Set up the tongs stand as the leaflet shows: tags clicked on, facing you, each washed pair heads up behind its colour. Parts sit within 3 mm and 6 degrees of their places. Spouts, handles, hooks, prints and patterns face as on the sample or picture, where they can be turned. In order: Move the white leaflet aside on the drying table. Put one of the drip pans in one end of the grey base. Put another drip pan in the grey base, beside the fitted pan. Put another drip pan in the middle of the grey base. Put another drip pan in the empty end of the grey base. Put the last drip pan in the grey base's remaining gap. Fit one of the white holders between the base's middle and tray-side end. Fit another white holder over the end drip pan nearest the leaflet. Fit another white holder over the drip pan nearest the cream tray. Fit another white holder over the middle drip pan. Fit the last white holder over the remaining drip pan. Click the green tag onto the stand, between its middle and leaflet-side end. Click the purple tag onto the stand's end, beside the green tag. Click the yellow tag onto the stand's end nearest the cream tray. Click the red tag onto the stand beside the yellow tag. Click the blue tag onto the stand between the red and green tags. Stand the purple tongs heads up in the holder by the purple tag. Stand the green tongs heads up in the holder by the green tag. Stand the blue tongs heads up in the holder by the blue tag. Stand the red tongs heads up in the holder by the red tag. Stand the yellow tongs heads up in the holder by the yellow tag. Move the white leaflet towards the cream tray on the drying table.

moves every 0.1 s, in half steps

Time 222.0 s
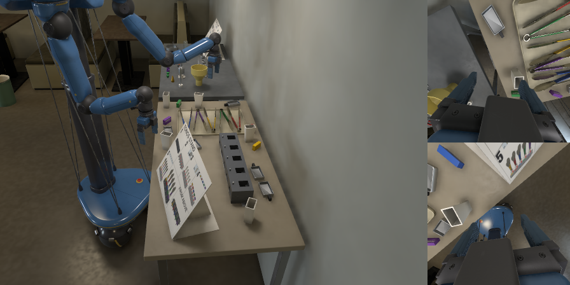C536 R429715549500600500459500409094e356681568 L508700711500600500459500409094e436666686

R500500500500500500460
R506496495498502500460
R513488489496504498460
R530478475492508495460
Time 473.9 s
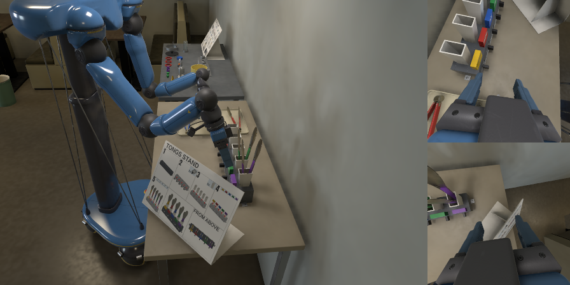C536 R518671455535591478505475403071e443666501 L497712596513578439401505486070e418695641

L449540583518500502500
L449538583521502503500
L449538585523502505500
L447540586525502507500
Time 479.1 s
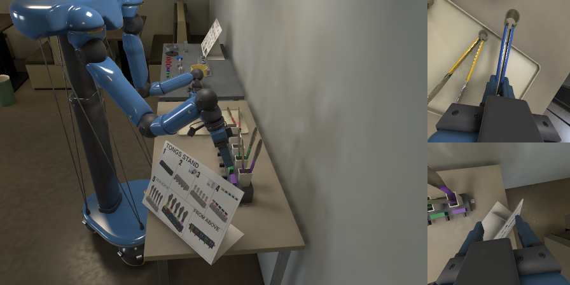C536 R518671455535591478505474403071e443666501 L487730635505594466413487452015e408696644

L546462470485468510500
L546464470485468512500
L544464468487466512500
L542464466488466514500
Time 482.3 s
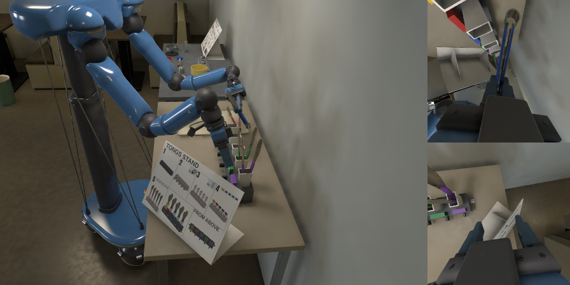C536 R518671455535591478505474403071e443666501 L536680560509546412588455486015e456677630

L505482447484484530500
L505484445484486530500
L503486443484488530500
L503488443484488530500
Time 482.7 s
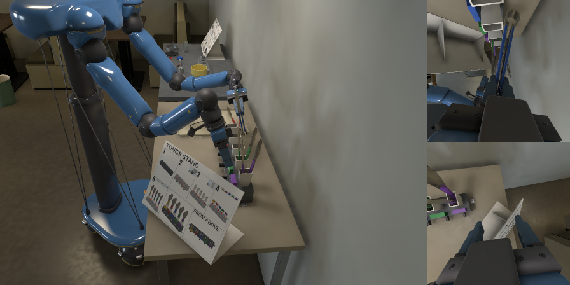C536 R518671455535591478505474403071e443666501 L537677547509537408597477500015e458674625

L501490443486488528500
L499494450487490526500
L499502462488492520500
L499508474492496513500
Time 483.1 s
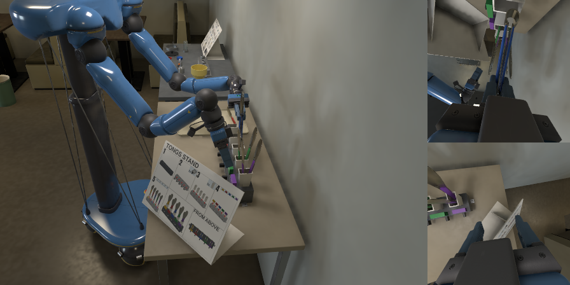C536 R518671455535591478505475403071e443666501 L537676536509530405600497509015e458672621

L498512488497498506500
L500510498
hold
hold
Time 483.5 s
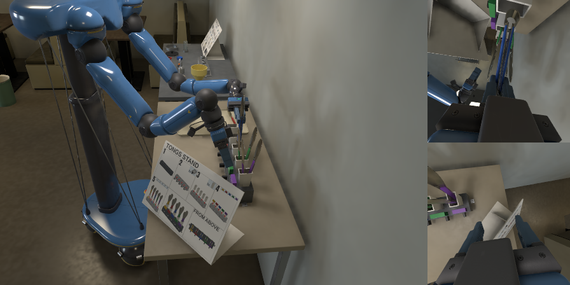C536 R518671455535591478505475403071e443666501 L537678535509529405599500510015e458672620

hold
hold
L498504498
L496510499
L496520499
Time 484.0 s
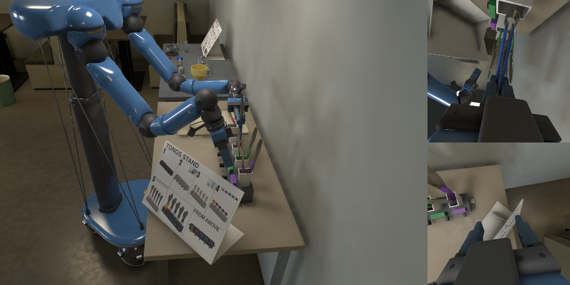C536 R518671455535591478505475403071e443666501 L537680534509529405600500510015e458673620

L500528500
L500538500
L500546500500500502500
L500552500
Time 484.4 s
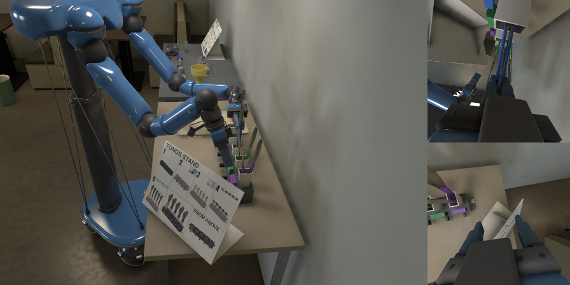C536 R518671455535591478505475403071e443666501 L537688534509529405600501510015e457673620

L502554502500500502500
L500552502
L500548500
L500538500500500502500
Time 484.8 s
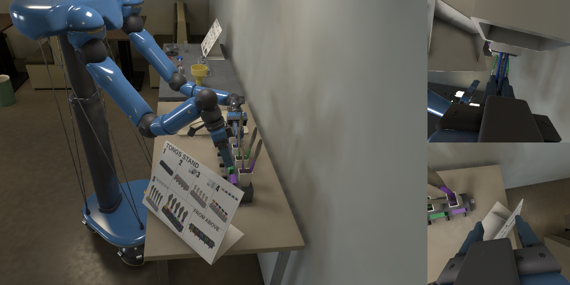C536 R518671455535591478505475403071e443666501 L537700534509529405600502510015e459672620

L500528500
L500520502
L500516500
L500512500
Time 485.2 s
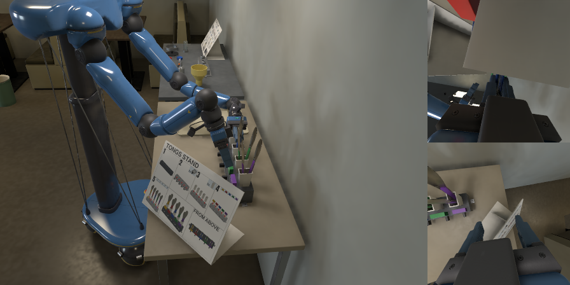C536 R518671455535591478505474403071e443666501 L538704534508529405599503510015e460670619

L498514500
hold
hold
hold
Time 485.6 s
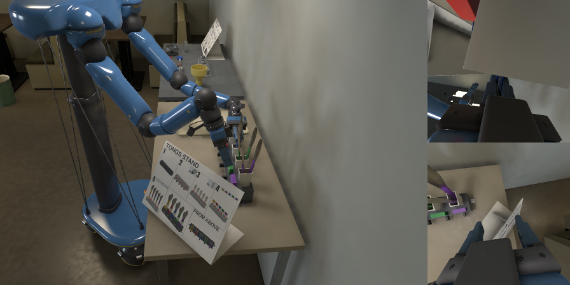C536 R518671455536591478505474403071e443666501 L537704534509528404599503510015e460670619

L498516500
L498516500500500500540
L498516498500500500540
L498516498502500502540
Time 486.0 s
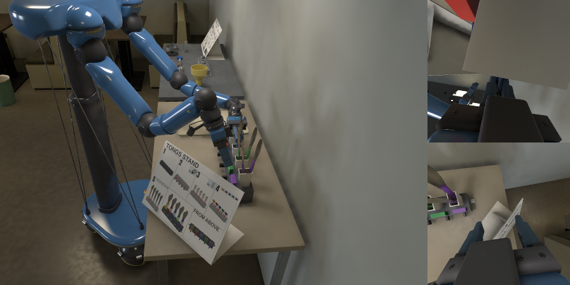C536 R518671455536591478505474403071e443666501 L538704534509527404599502510015e461670619

L498516498502500502540
L502504498500500500540
L500500500500500500540
L498496500500500498527
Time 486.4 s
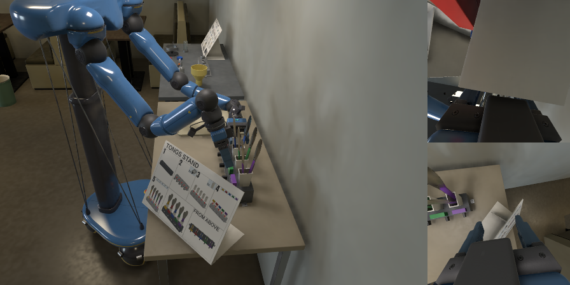C536 R519671454535591478505475403071e443666501 L538706534509528405599503510075e461670619

hold
L498498502
L499496510
L499494522
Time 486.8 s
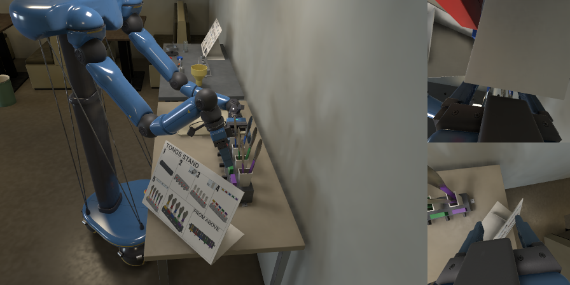C536 R518671455535591478505475403071e443666501 L537706535509528405599503510088e460671620

L496488543
L494482563500500502500
L493482584504502503500
L495486598511504505500
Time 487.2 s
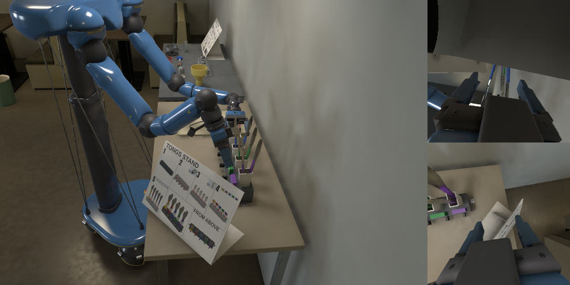C536 R518671455535591478505475403071e443666501 L536703548508530405599504510088e455677627

L500500603519504508500
L502514605525504509500
L506522606529504508500
L508528606533504508500
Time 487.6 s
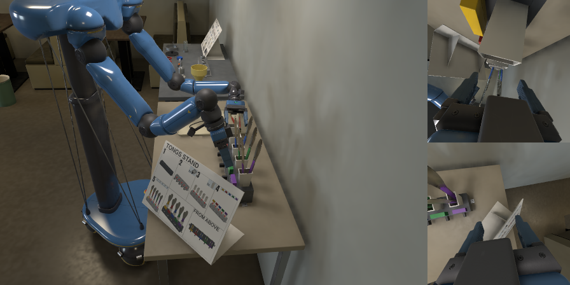C536 R518671455535591478505475403071e443666501 L537705572504547412599508508088e455678635

L510530606535502505500
L510532606535502503500
L510534606535502503500
L512536605534502501500
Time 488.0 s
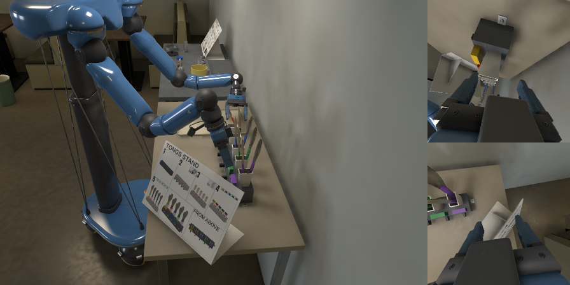C536 R518671455535591478505475403071e443666501 L539712596501568427599509509088e459676641

L512536605534502501500
L512538605534500500500
L512540605534500498500
L512540603534502498500
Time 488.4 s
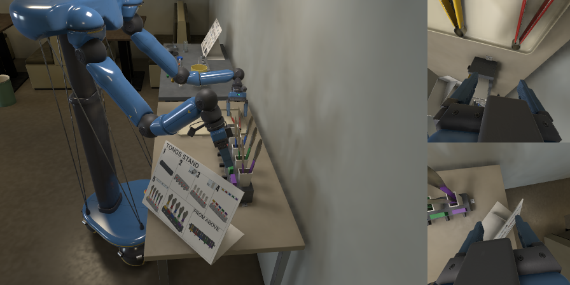C536 R518671455535591478505475403071e443666501 L542721619501584446599506511088e461673646

L512542603532502498500
L511542601530502498500
L510540593528502496500
L509538584526502497500
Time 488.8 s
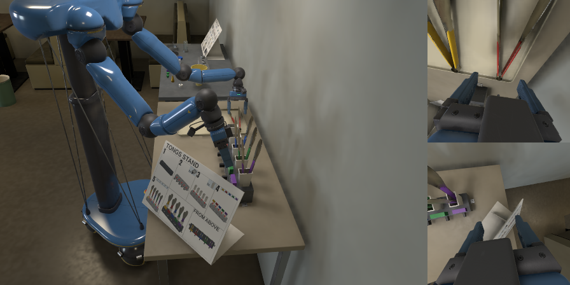C536 R518671455535591478505475403071e443666501 L544730641501594467600502510088e464671651

L508534559520502497500
L505528536512500498500
L500522516
L501512504
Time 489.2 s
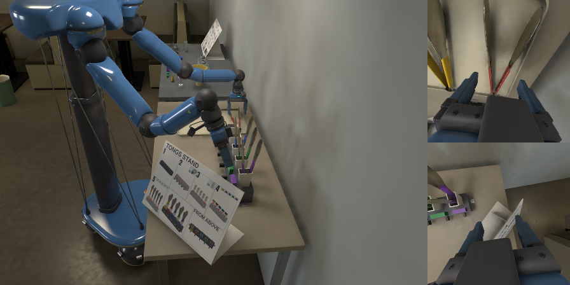C536 R518671455535591478505474403071e443666501 L545737651502597476600500509088e465669653

L500504500
hold
hold
L500500500
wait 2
L500500500500500500482
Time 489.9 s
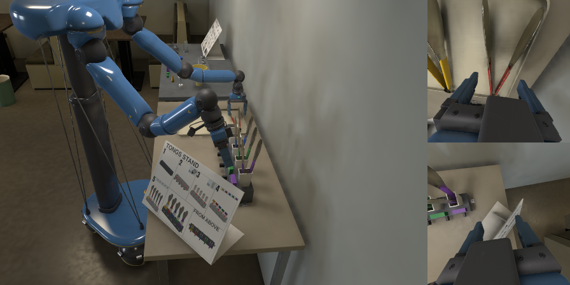C536 R518671455535591478505475403071e443666501 L545738651502597476600500509088e466669653

hold
hold
hold
hold
hold
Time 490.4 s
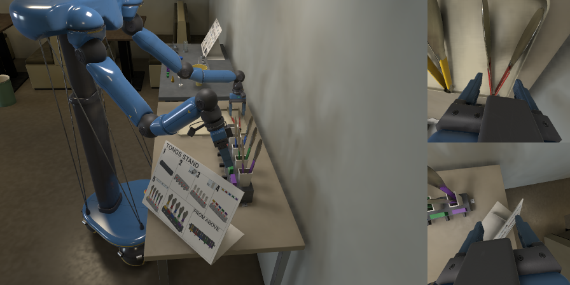C536 R518671455535591478505474403071e443666501 L545738651502597476600500509070e466669653

hold
L498506500
L496514501
L496524501
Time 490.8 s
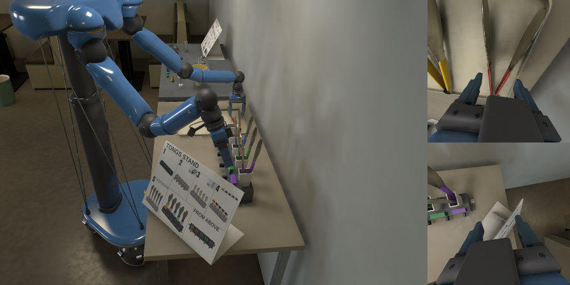C536 R518671455535591478505475403071e443666501 L545739651502597476600500509070e466669653

L496534501502498498500
L498534500
L498528498500500500500
L500516500
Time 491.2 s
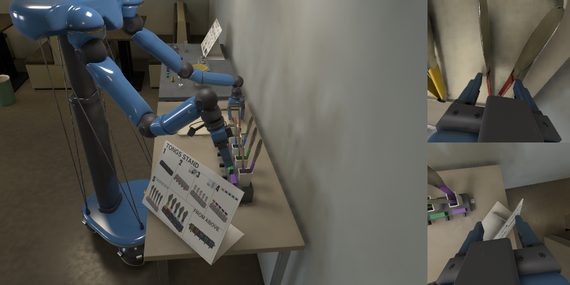C536 R518671455535591478505474403071e443666501 L544746651503597477599500510070e466668653

L500508500
L500504500
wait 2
L500500500500500500460
L500500500500500500460
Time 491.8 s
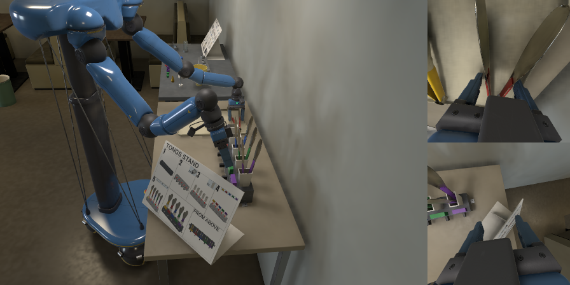C536 R518671455535591478505475403071e443666501 L544748651503597477599500510070e467667653

L500498500500500500460
hold
L498500500
L498500500500500500460
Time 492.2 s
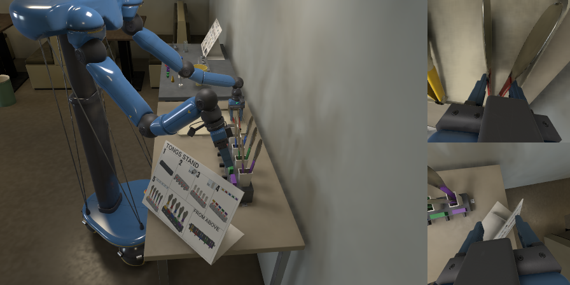C536 R518671455535591478505475403071e443666501 L544748651503597477599500510041e467667653

L498500500500500500490
L500500500500500500490
L500500500500500500490
L500500500500500500490
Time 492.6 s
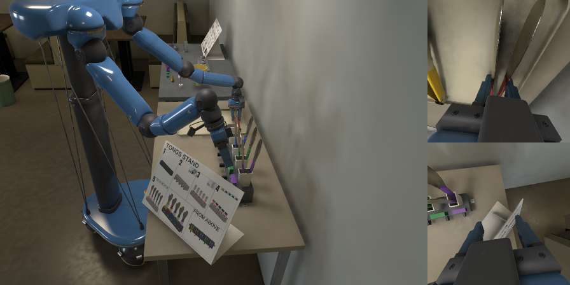C536 R518671455535591478505475403071e443666501 L544748651503597477599499510032e467667653

L500500500500500500490
L500500500500500500490
L500500500500500500491
L500500500500500500491
